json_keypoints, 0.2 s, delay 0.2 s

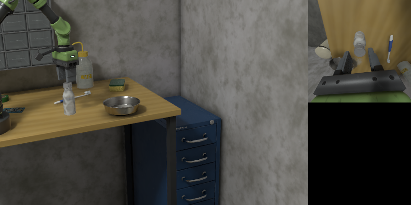R 269 -156 144, 1 0 -100, 26 97 0, 44. Camera -931 -1252 563, 81 49 -31, 51 -86 -2
{"arm": {"points": [268.1, -155.9, 264.3, 260.5, -186.5, 144.2, 277.0, -124.9, 144.4]}}

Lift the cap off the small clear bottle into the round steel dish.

{"arm": {"points": [270.8, -154.3, 252.2, 262.4, -185.4, 132.3, 278.8, -123.8, 132.1]}}
